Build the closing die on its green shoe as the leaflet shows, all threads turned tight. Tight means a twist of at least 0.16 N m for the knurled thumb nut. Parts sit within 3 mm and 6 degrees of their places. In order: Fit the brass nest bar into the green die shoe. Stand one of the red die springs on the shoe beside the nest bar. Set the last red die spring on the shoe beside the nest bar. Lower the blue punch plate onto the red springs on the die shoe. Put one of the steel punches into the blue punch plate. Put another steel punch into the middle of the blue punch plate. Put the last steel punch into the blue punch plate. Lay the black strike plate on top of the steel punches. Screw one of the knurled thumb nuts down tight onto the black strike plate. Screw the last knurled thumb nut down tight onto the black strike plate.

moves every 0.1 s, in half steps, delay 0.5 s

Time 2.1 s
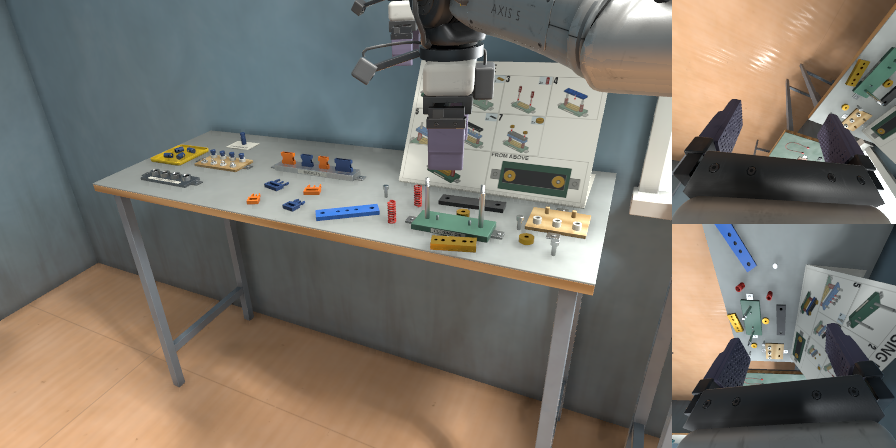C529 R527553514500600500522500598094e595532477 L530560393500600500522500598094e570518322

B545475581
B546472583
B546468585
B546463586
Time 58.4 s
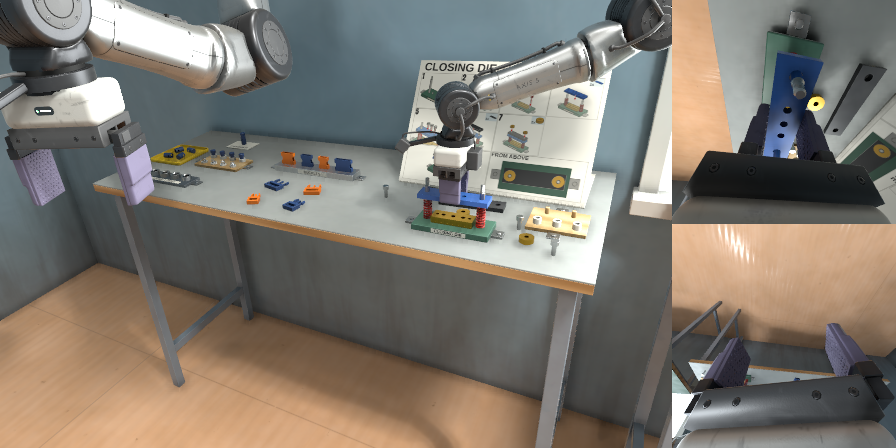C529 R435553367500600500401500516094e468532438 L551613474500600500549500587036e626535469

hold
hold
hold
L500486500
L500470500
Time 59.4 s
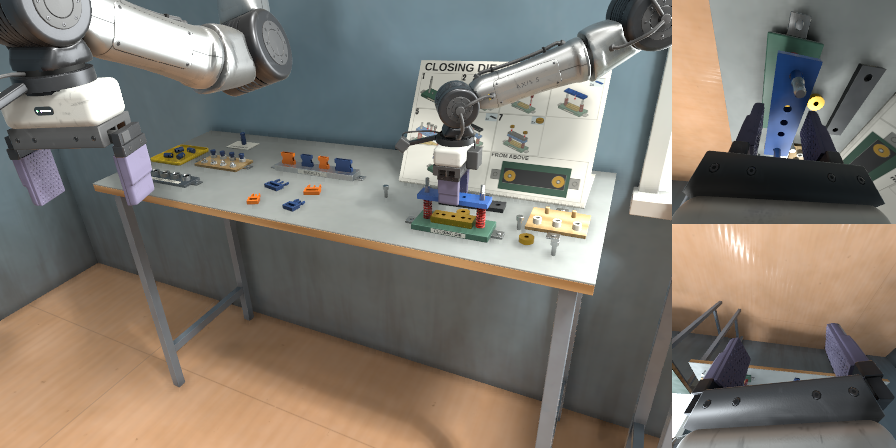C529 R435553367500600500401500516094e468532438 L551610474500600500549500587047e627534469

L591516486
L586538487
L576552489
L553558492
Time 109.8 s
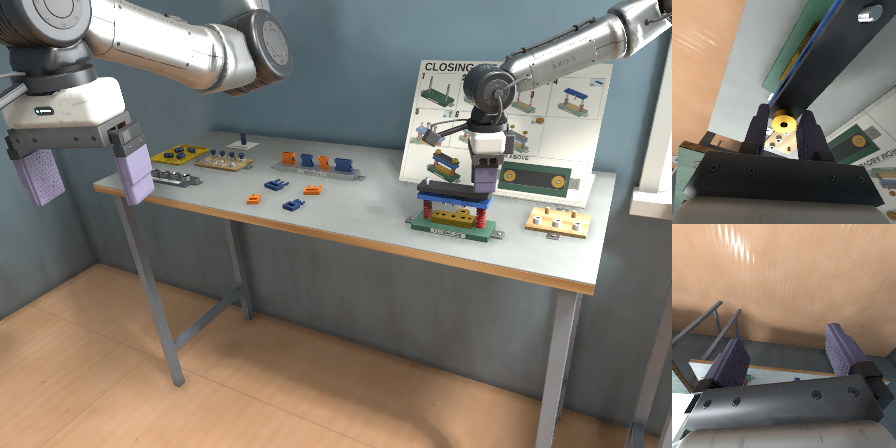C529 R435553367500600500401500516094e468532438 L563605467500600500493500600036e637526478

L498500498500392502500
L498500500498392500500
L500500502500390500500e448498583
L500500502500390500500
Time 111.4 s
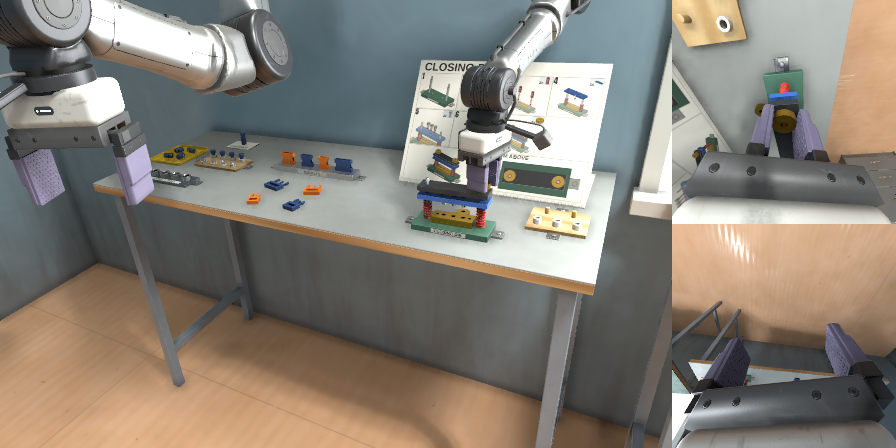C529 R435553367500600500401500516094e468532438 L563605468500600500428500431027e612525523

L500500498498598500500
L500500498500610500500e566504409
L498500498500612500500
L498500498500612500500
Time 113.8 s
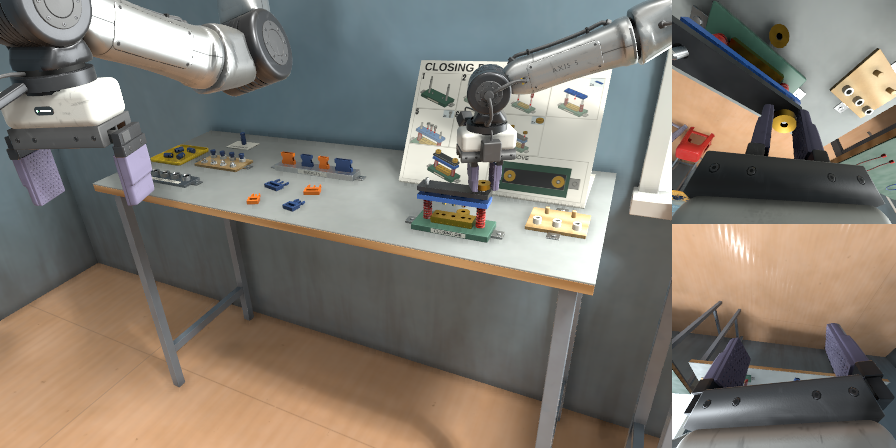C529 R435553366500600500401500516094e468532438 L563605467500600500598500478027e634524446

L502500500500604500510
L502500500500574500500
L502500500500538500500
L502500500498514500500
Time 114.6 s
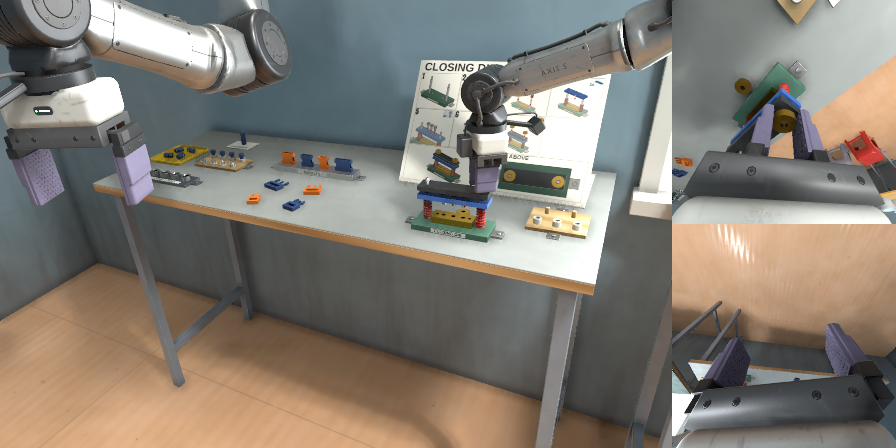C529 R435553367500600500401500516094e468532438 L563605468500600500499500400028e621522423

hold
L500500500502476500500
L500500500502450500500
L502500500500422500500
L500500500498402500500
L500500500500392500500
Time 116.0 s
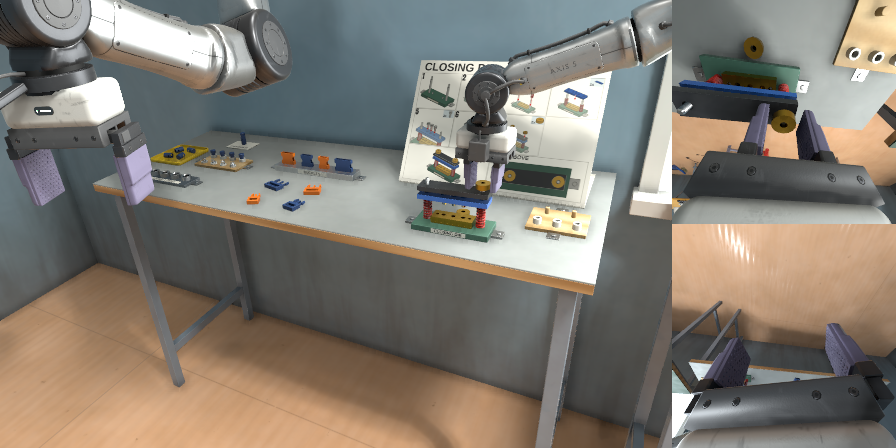C529 R436553367500600500401500516094e468532438 L563605467500600500593500464037e634524445

L500500500500390500500
L500500500500390500500
L498500500500390500500
L500500502500390500500
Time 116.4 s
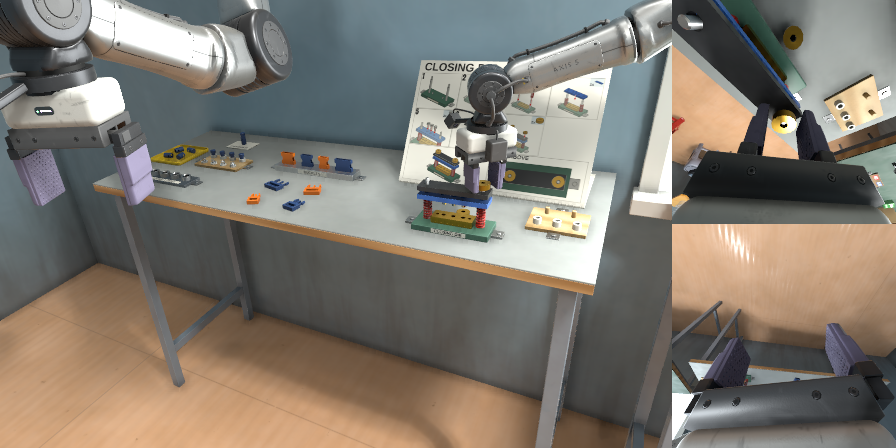C529 R436553367500600500401500516094e468532438 L563605468500600500591500542037e637525458

L500500500500390500500
L500500500498390500500e493500562
L498500500498392500500
L500500500500392500500
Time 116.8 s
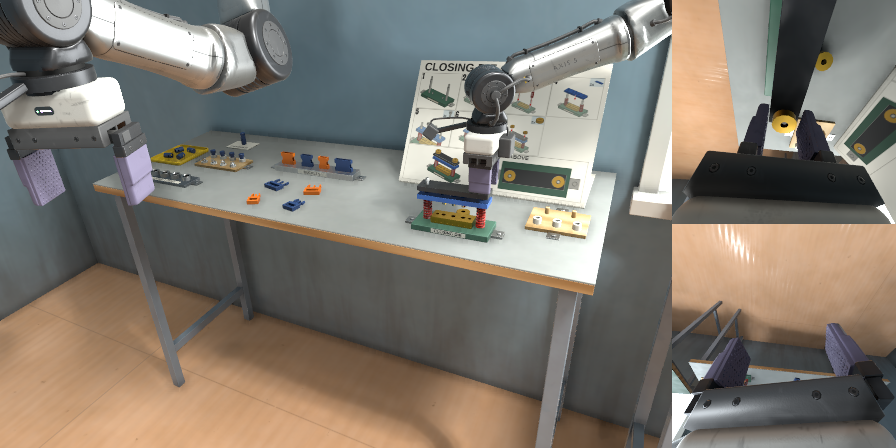C529 R436553367500600500401500516094e468532438 L563605467500600500533500595037e638526471

L500500500500390502500
L500500500500390500500
L500500502500390500500
L500500500498390500500
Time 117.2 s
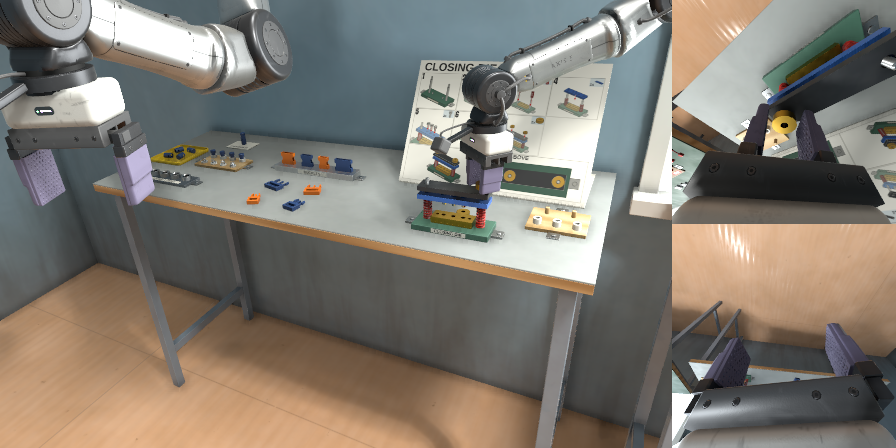C529 R435553367500600500401500516094e468531438 L563605467500600500455500589037e636526485

L500500500498390500500
L498500500500390500500e438496581
L498500500500398500463
L500500500500428500500
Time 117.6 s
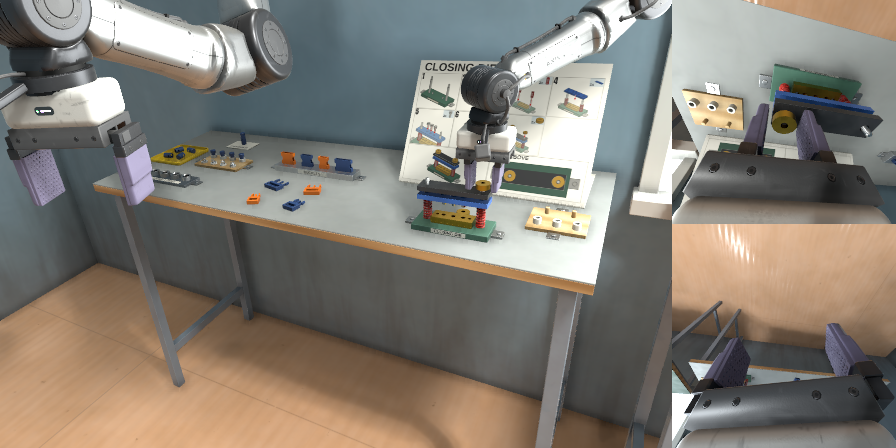C529 R436553367500600500401500516094e468531438 L563605467500600500404500529037e630526501

L502500502500462500500
hold
hold
L500500500500500500500
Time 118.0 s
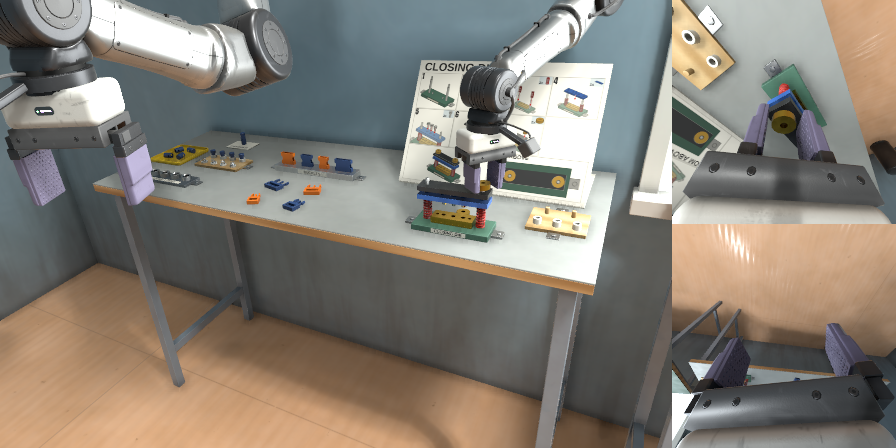C529 R435553367500600500401500516094e468531438 L563605467500600500412500452037e617525519

hold
hold
hold
L500500500500524500500
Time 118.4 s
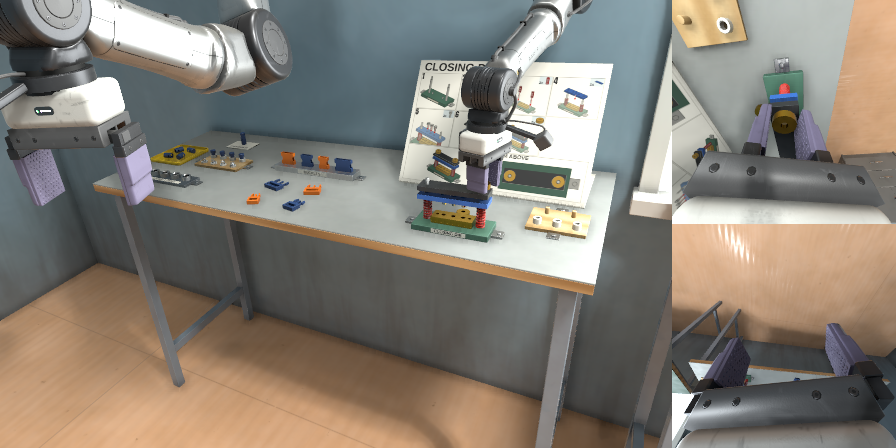C529 R435553367500600500401500516094e468531438 L563605467500600500428500431027e613525523

L500500500500550500500
L498500500500578500500e558506438
L498500500498598500500
L498500500500608500500
L498500500500610500500
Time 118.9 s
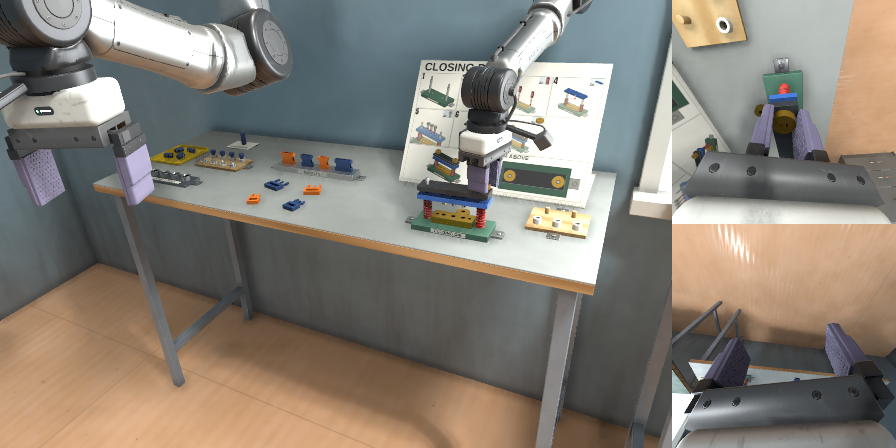C529 R435553367500600500401500516094e468531438 L563605467500600500427500432027e614525521

L500500500500610500500
L500500500500610500500
L500500500500610500500e530500414
L500500500500610500500
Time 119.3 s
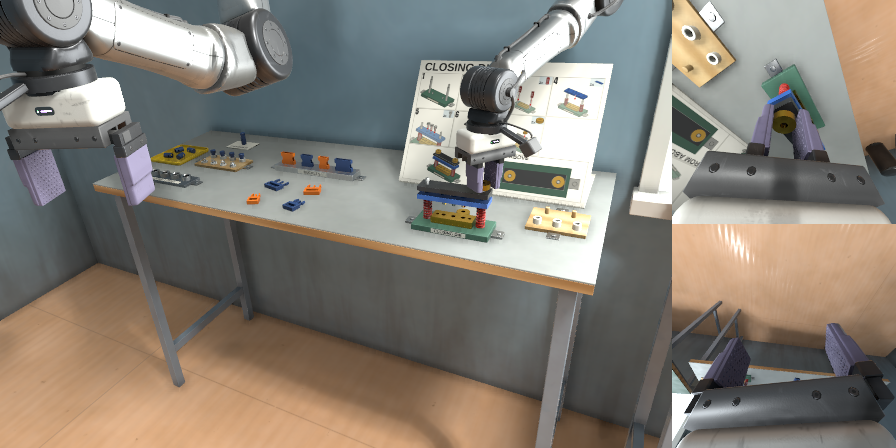C529 R436553367500600500401500516094e468531438 L563605467500600499401500486027e627526507

L500500500500610500500
L500500500498608500500
L500500500498608500500
L500500500500610500500
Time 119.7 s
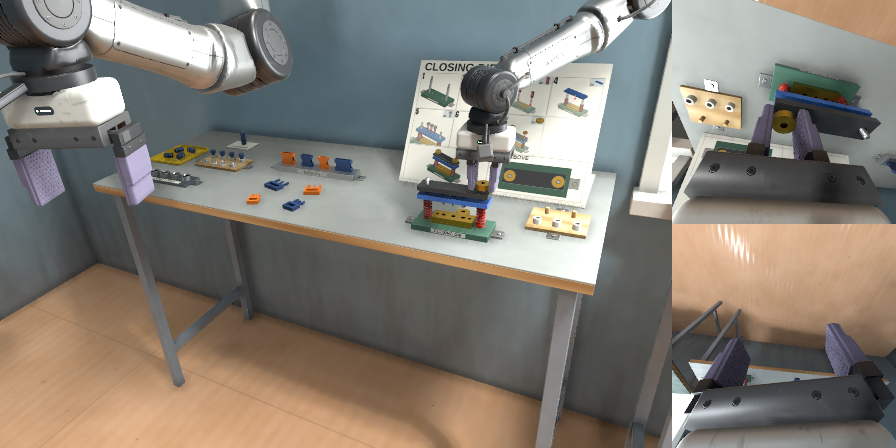C529 R435553367500600500401500516094e468531438 L563605467500600500421500561027e635526489

L500500500500610500500
L500500500498610500500
L500500500498610500500
L500500500500610500500
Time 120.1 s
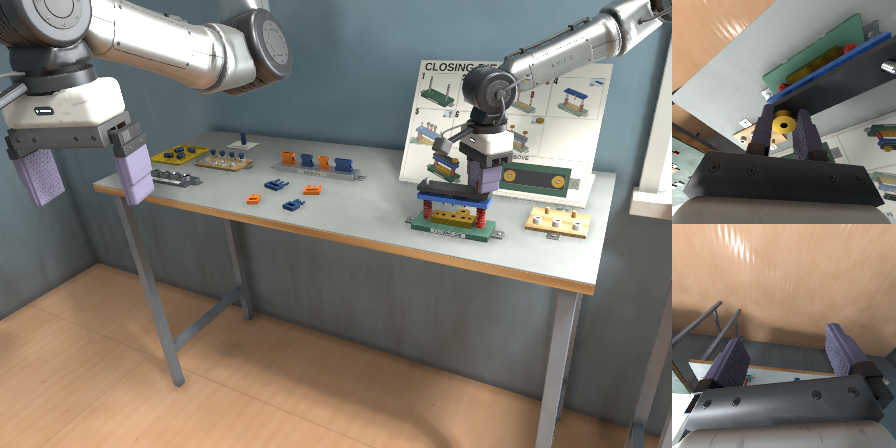C529 R435553367500600500401500516094e468531438 L563605467500600500489500599027e638526474

L500500500500610500500
L500498500500610500500
L500498500500610500500e483496435
L500498500500610500500
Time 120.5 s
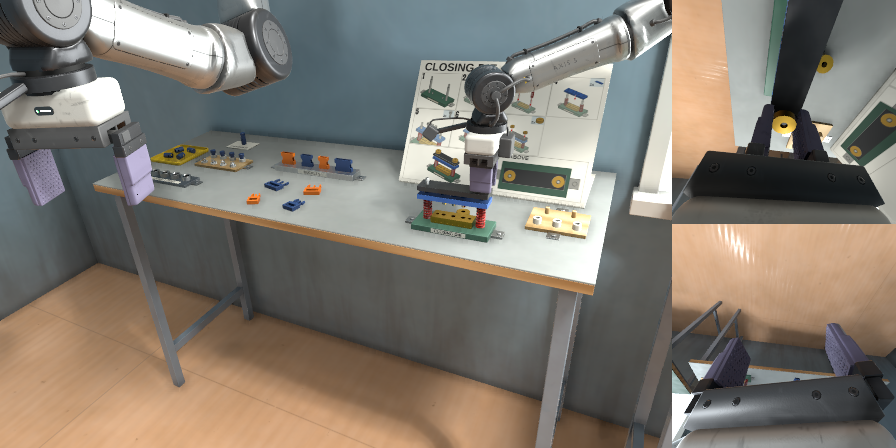C529 R435553367500600500401500516094e468531438 L563605468500600500564500577027e637525462

L500498500500610500500
L500498500500610500500
L500498500500610500500
L498498500500610500500
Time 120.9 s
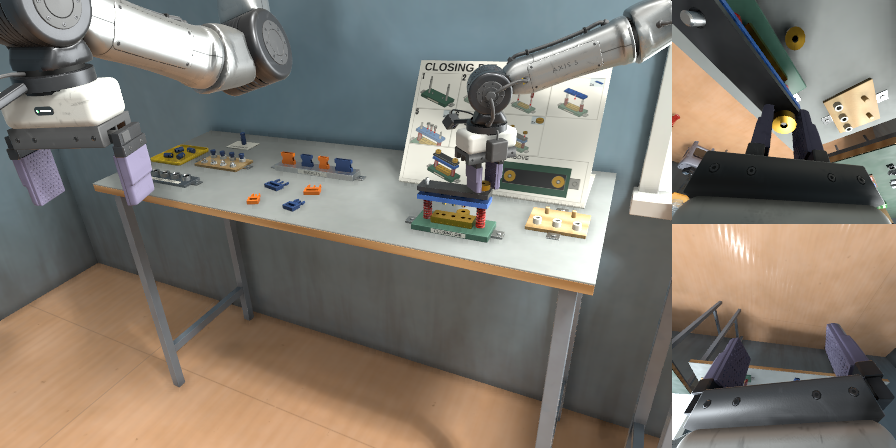C529 R435553367500600500401500516094e468532438 L563605468500600500600500508027e635525449

L498498500500610500500
L500498500500604500510
L500498500500572500500
L500498500500538500500
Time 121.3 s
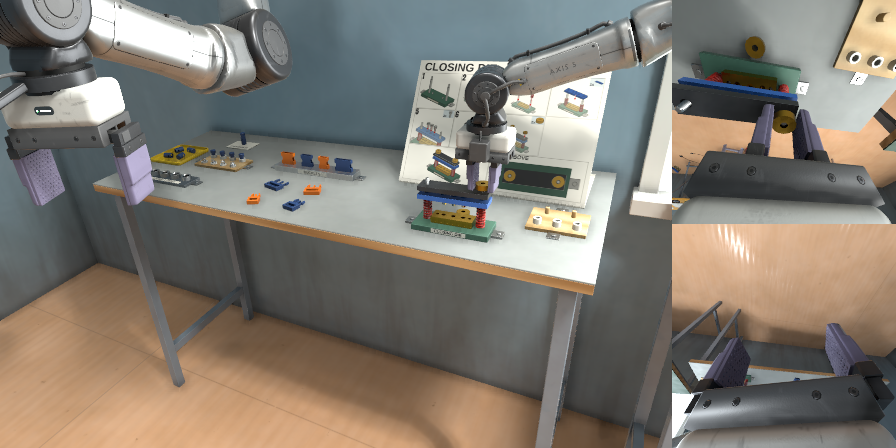C529 R435553367500600500401500516094e468532438 L563605468500600500575500433027e629523436

L500498500500514500500
L500498500500504500500
hold
hold
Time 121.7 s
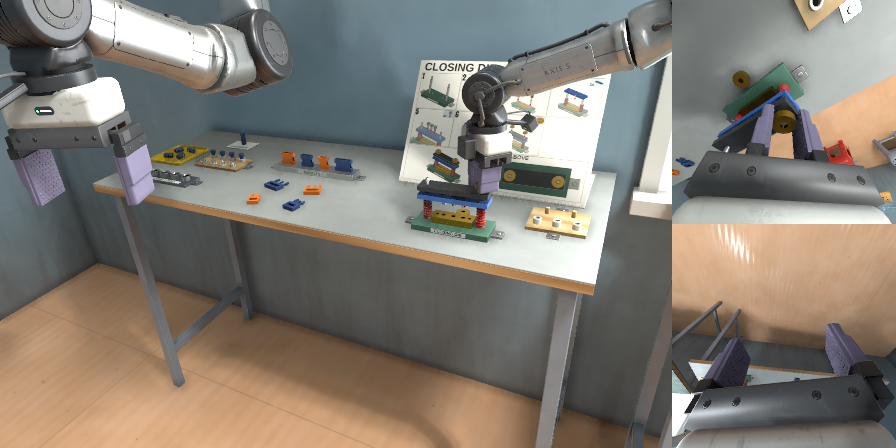C529 R435553367500600500401500516094e468532438 L563605468500600500508500400027e622522424

hold
hold
L500500500500476500500
L500500500500450500500
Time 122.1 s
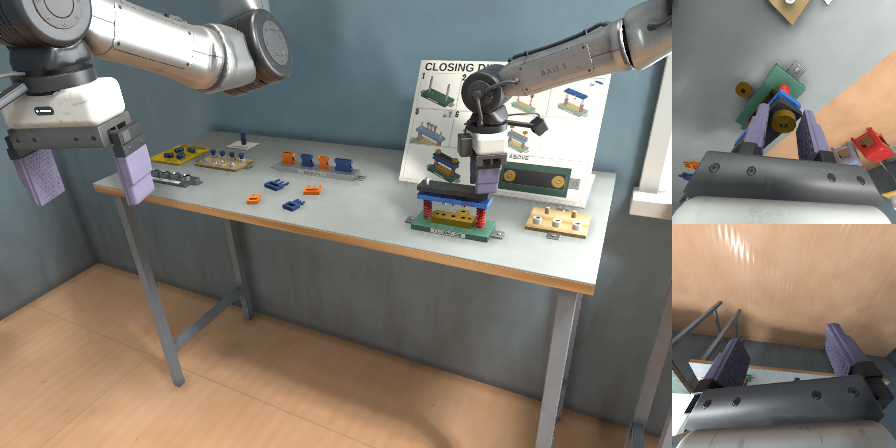C529 R435553367500600500401500516094e468532438 L563605468500600500498500400037e621522423

L502500502500422500500
L500500500500402500500
L500500500500392500500
L500500500498390500500
L500500500498390500500
L500500500500390502500
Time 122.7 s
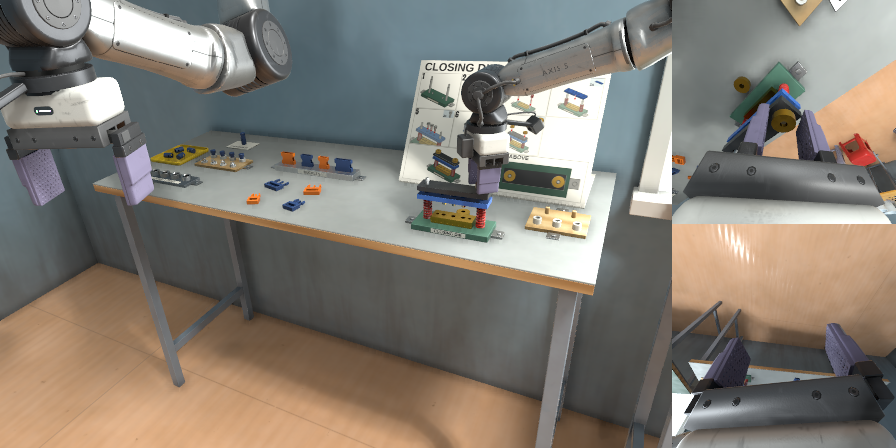C529 R436553367500600500401500516094e468532438 L563605468500600500522500402037e625523429

L500500500500392502500
L500500500500392500500
L498500500500390500500
L500500500500390500500
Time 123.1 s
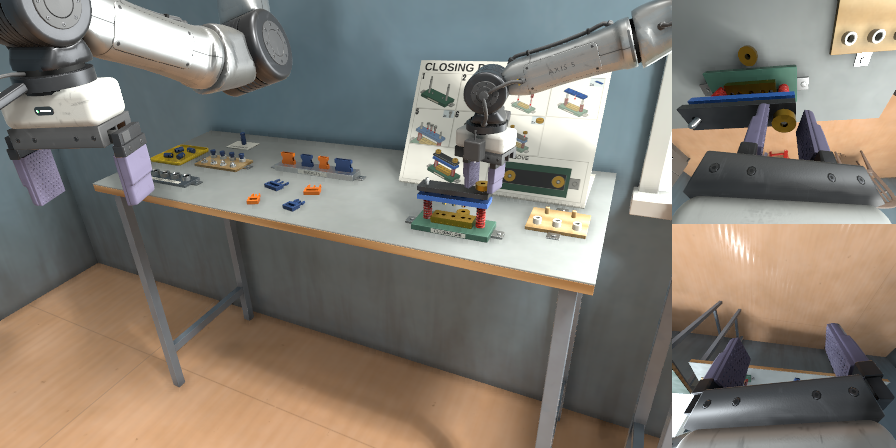C529 R436553367500600500401500516094e468532438 L563605468501600500584500446037e632524442

L502500500498390500500
L500500500498390500500
L498500502500390500500
L498500500500390500500e501502555
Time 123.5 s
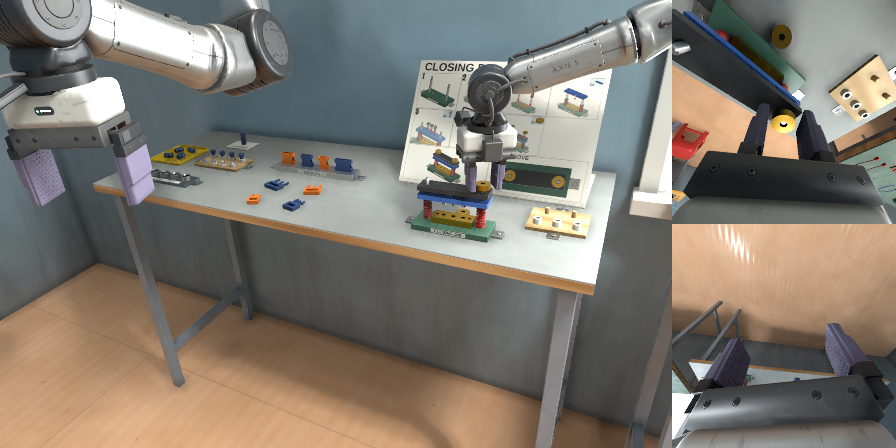C529 R436553367500600500401500516094e468532438 L563605467500600500597500523037e636525455

L500500500500390500500
L500500500500390500500
L500500502500390500500
L500500500498390500500
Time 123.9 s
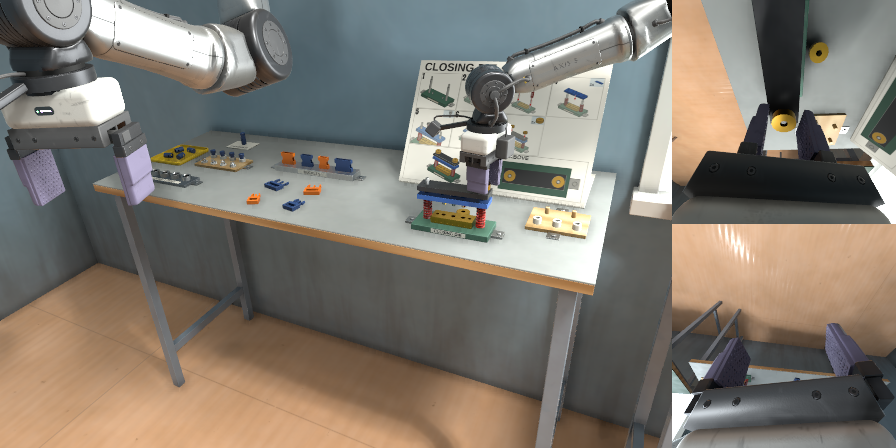C529 R436553367500600500401500516094e468532438 L563605467500600500551500586037e638526468

L500500500498392500500
L500500500500392502500
L498500500500390502500e473500574
L500500500500390500500
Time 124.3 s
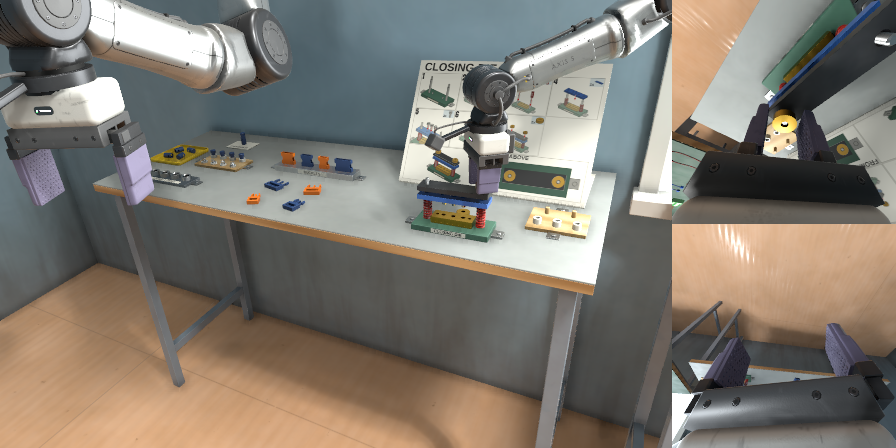C529 R436553367500600500401500516094e468531438 L563605467500600500473500596037e637526481

L500500500500390500500
L500500502500390500500
L498500500500392500500
L500500500500398498464e433496576
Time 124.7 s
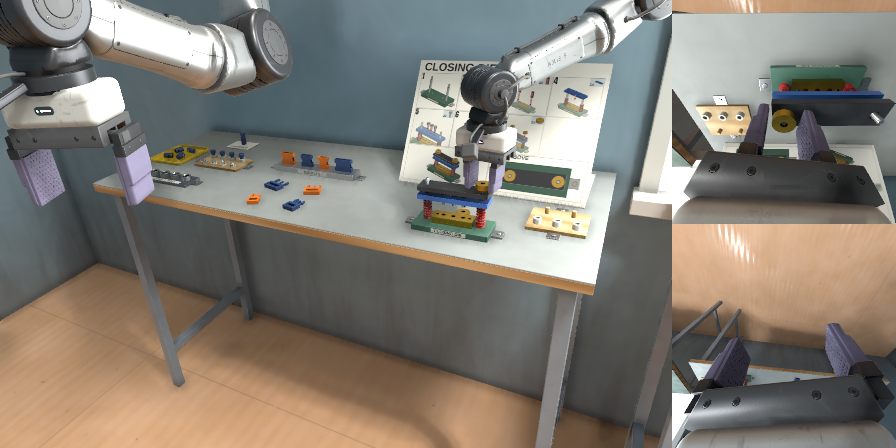C529 R435553367500600500401500516094e468531438 L563605467499600500412500548037e632526497

L500500500498428498500
L500500500498462500500
L500500498498486500500
L500500498500496500500
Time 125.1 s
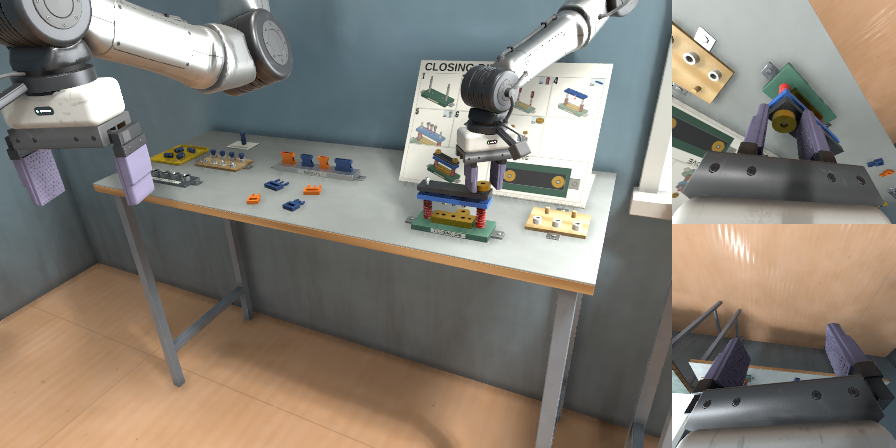C529 R436553367500600500401500516094e468531438 L563605468499600500405500470037e621526515

hold
hold
hold
hold
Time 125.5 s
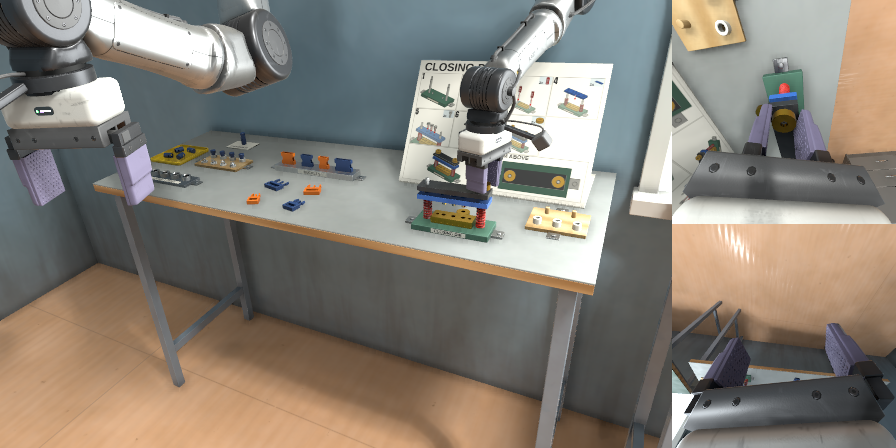C529 R435553367500600500401500516094e468532438 L563605468500600500428500431027e613525522

L500500498500524500500
L500500498500550500500
L500500498500576500500
L500500498500596500500e565506421
L500500498500604500500
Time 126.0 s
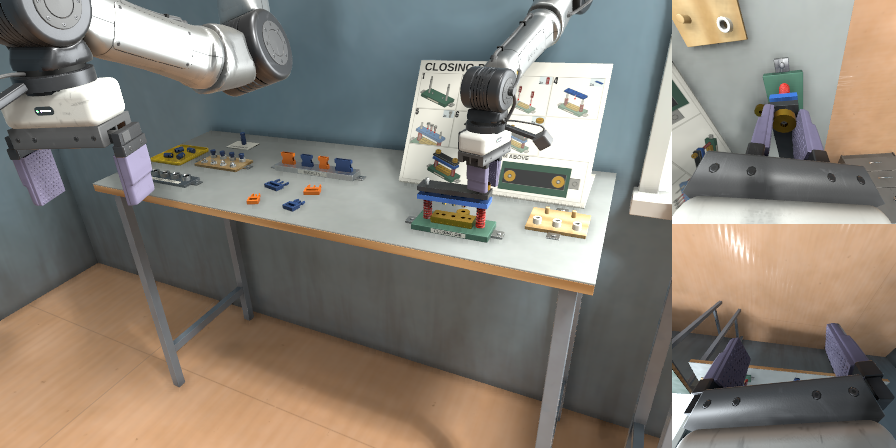C529 R435553367500600500401500516094e468532438 L563605468500600500428500431026e613525522

L498500498500606500500
L498500498498606500500
L498500498500608500500
L498500498500608500500
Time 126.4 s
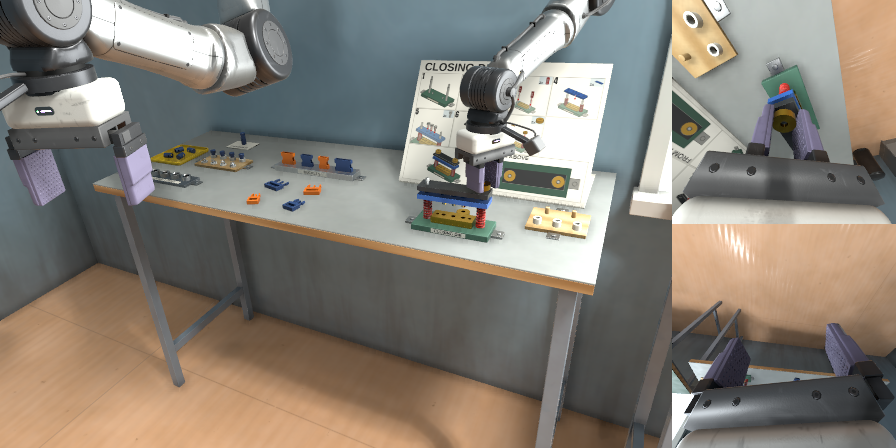C529 R436553367500600500401500516094e468532438 L563605468500600500403500474026e623526512

L498500498500606500500
L498500500500606500500e518500422
L498500500498606500500
L498500500500606500500
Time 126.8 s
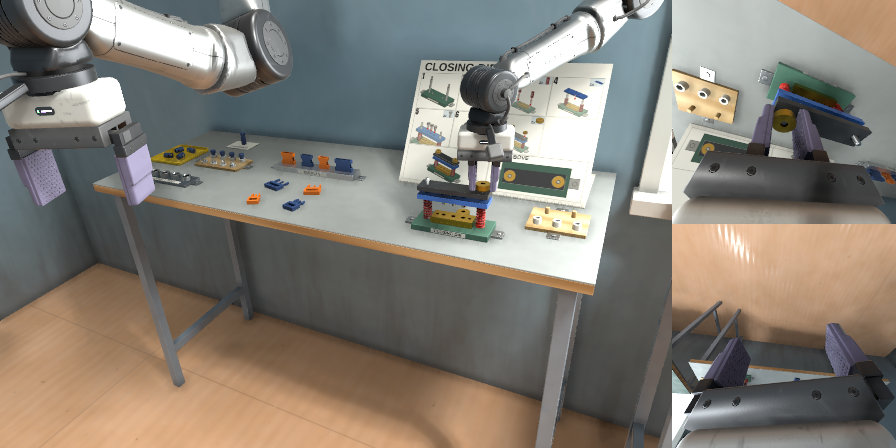C529 R436553367500600500401500516094e468532438 L563605468500600500412500548026e633526495

L498500500500606500500
L498500500500606500500
L498500500500606500500
L498500500500606500500
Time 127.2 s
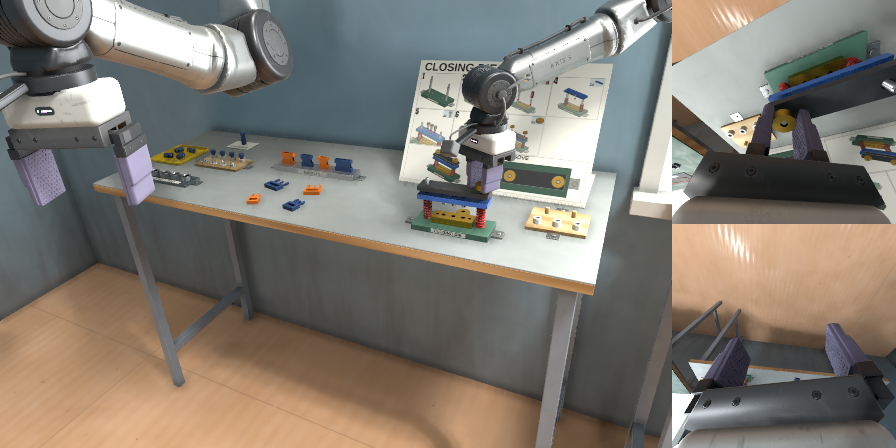C529 R436553367500600500401500516094e468532438 L563605468500600500471500596026e637526479

L498500500500606500500
L498500500500604500500
L498500500500604500500
L500500500500606500500
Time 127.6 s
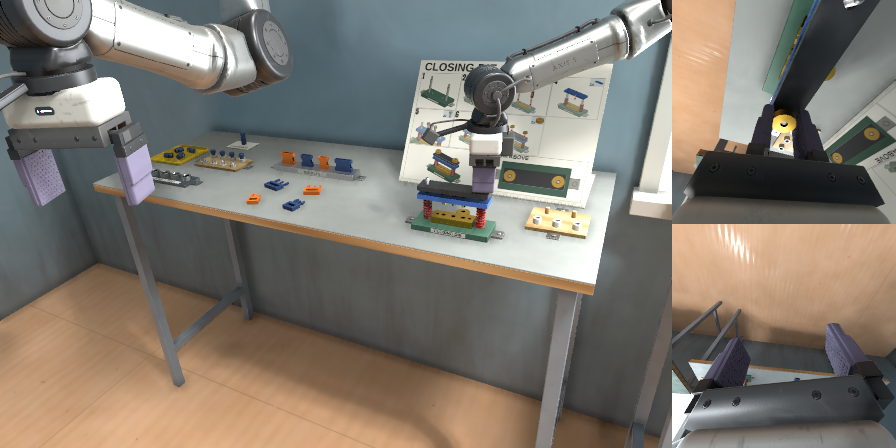C529 R436553367500600500401500516094e468532438 L563605467500600500546500589026e638526466

L500500500500606500500e482494439
L500500500500606500500
L500500500500600500500
L500500500500572500500
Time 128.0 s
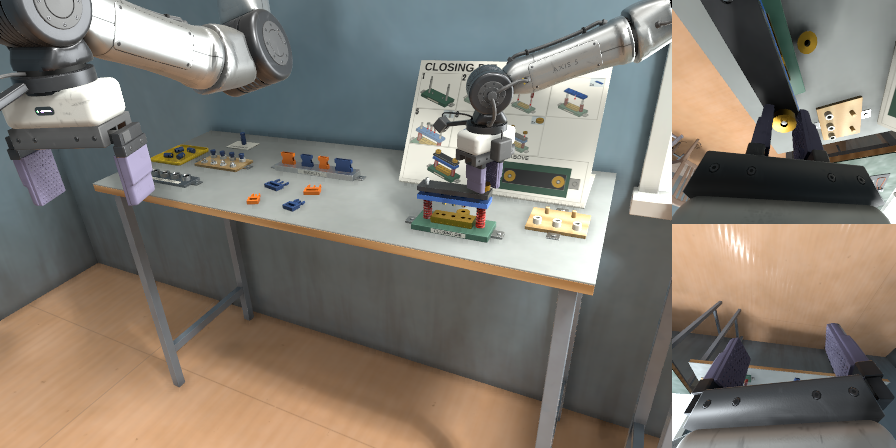C529 R436553367500600500401500516094e468532438 L563605467500600500595500533026e636525455

L500500500500540500500
L502500502500518500500
hold
L500500500
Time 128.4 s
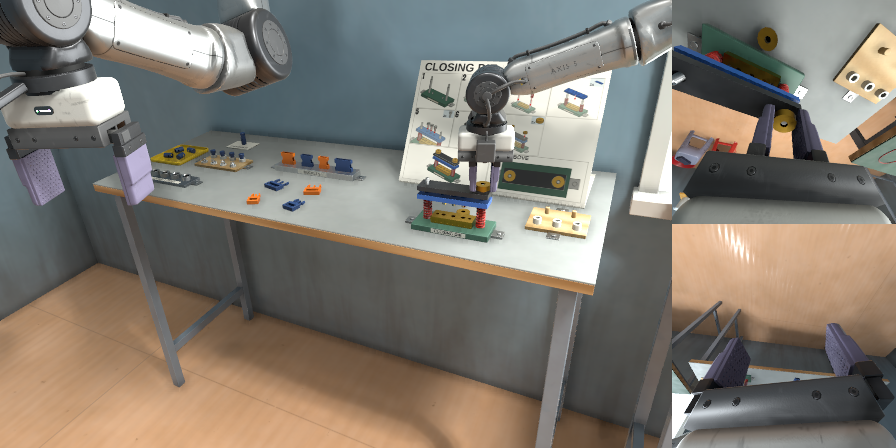C529 R435553367500600500401500516094e468531438 L563605467500600500592500460026e632524442

hold
L500500500500508500500
L500500500500534500500
L500500500500558500500
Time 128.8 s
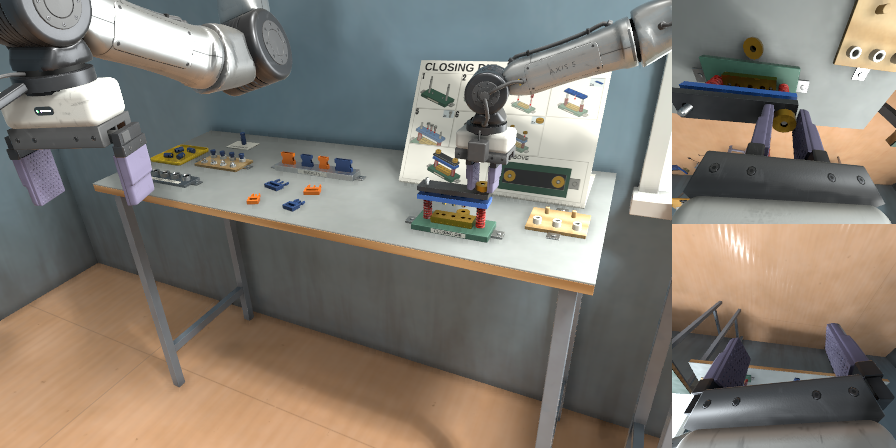C529 R435553367500600500401500516094e468531438 L563605467500600500583500445027e631524440

L500500498500560500500
L500500500500548498500
L500500500500528498500
hold
hold
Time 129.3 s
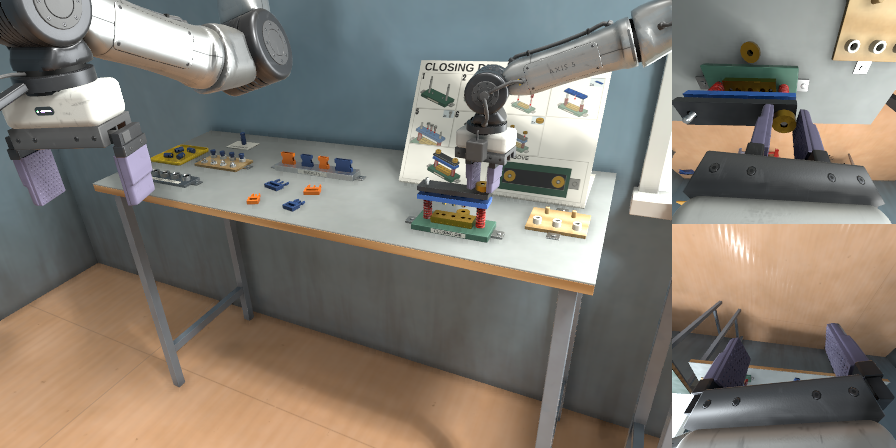C529 R436553367500600500401500516094e468531438 L563605467500600500570500429027e630523437

L500500500500498500513
hold
hold
hold
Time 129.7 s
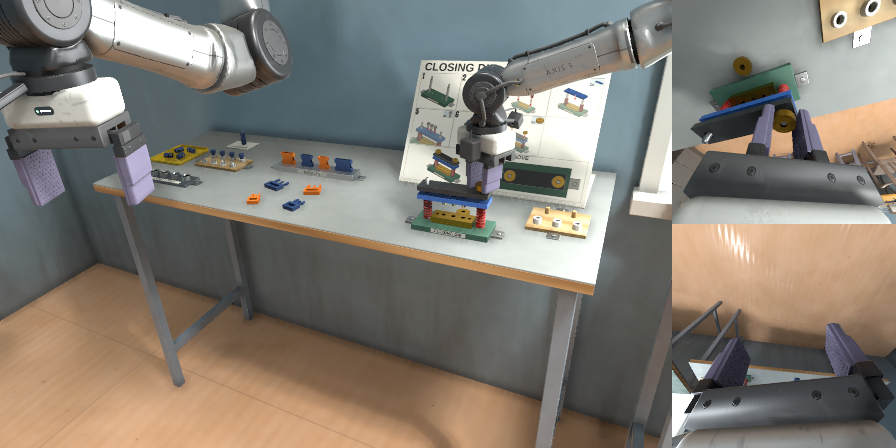C529 R436553367500600500401500516094e468531438 L563605467500600500552500415026e627523433

L500500500500500500500
hold
hold
L500486500
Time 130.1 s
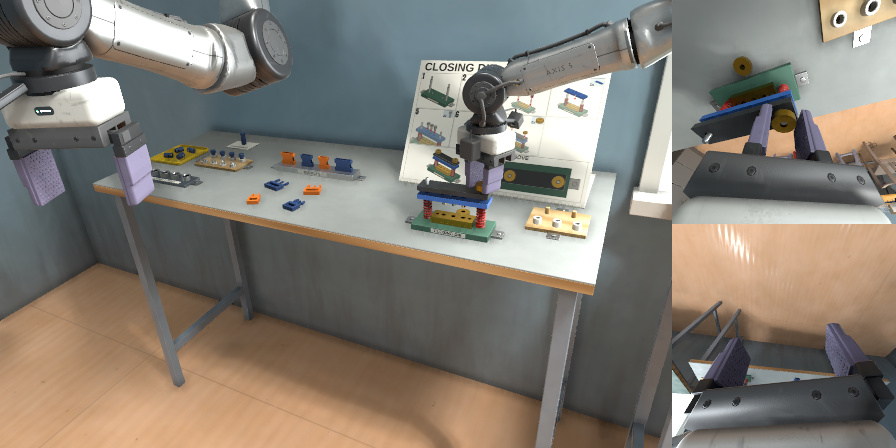C529 R435553367500600500401500516094e468531438 L563605467500600500553500415039e627523433

L500472500
L499458506497494504500
L497456516496486507513
L494478538494480509500
L491506555492476509500
L486526569492472511500
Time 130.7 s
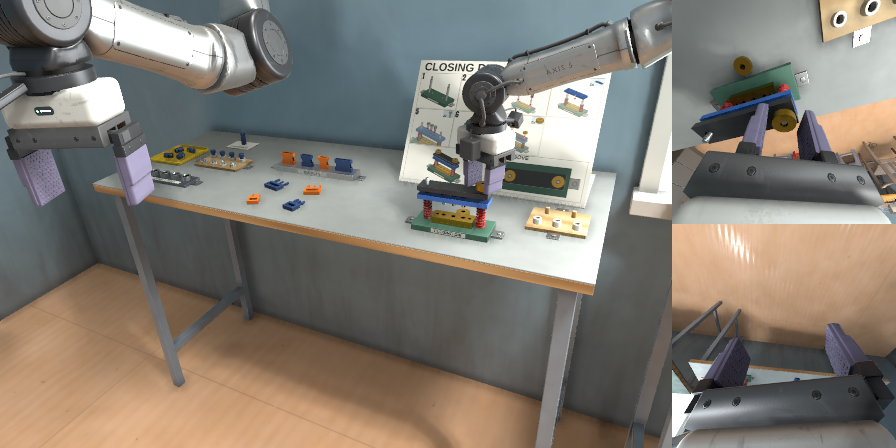C529 R435553367500600500401500516094e468531438 L563603467500600500553500415039e628522433

L486538567489468512500
L492550551489470512500
L492556537490472510500
L496552518491478506500
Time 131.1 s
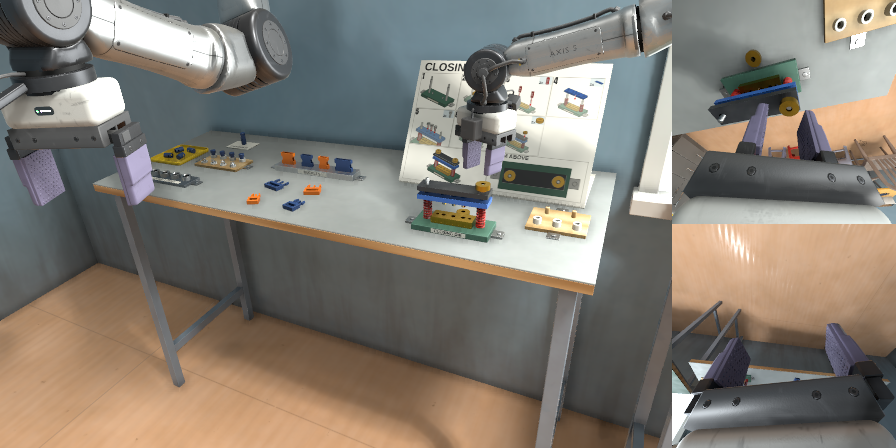C529 R436553366500600500401500516094e468531438 L562597472496600496562500421047e631524439

L498544510493482505500
L500532502495488503500
L500518500497494504500
L500508500
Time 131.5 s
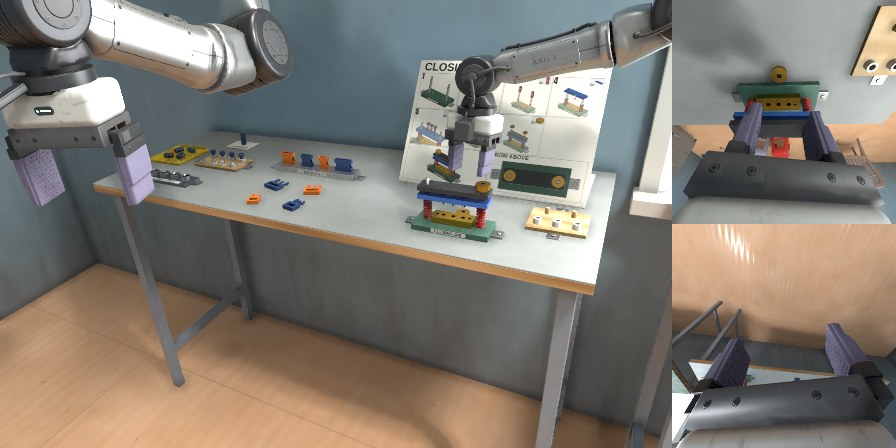C529 R435553367500600500401500516094e468531438 L559606485490599487577500436052e629530453

L500502500500498500500
L500500500
hold
hold
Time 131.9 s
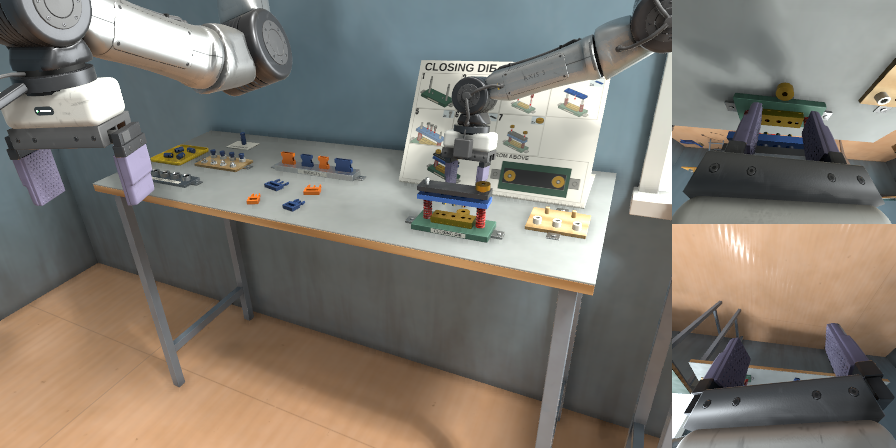C529 R435553367500600500401500516094e468531438 L559614487488598481584500446052e627533457

hold
hold
L500512498500500500488
L502528498
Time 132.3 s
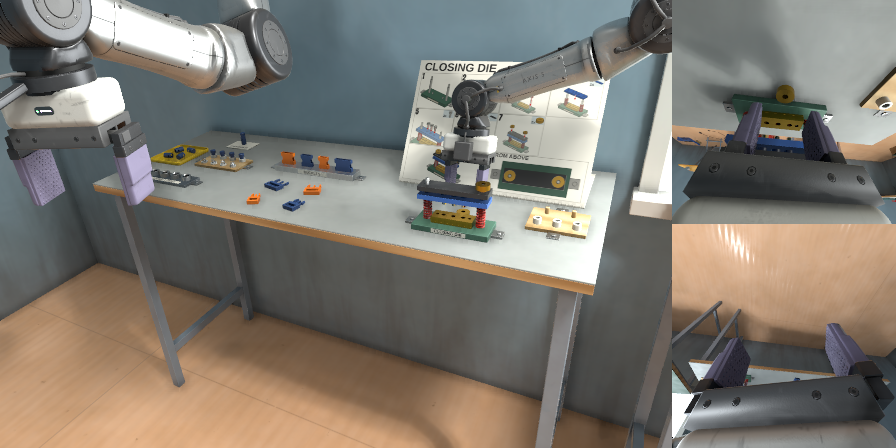C529 R435553367500600500401500516094e468531438 L559615487488597481585500447052e627533458

L500544500
L500552500
L500544500
L502528500
L502514502500502500500
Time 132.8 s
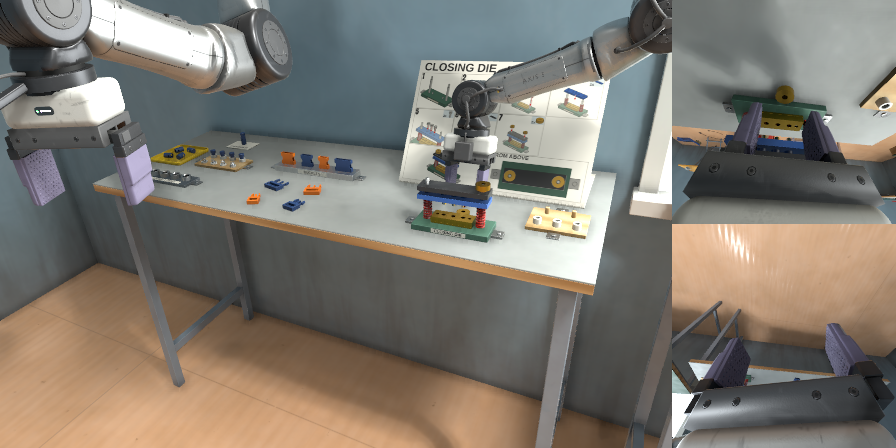C529 R436553367500600500401500516094e468531438 L559617487488597481585500447052e626533458

L500506502500502500460
L500504500
hold
hold
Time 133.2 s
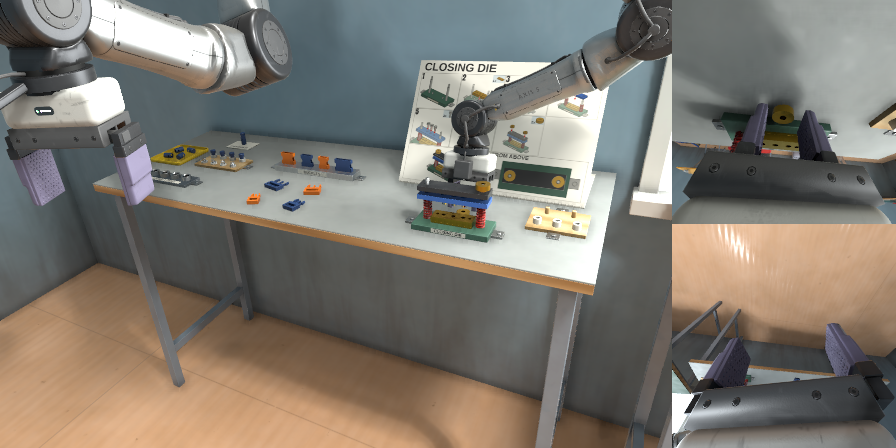C529 R435553367500600500401500516094e468531438 L559626486488597481585500447040e622536459

hold
L500488500e502498492
L500472500500498500500e510494490
L500456498500488500500
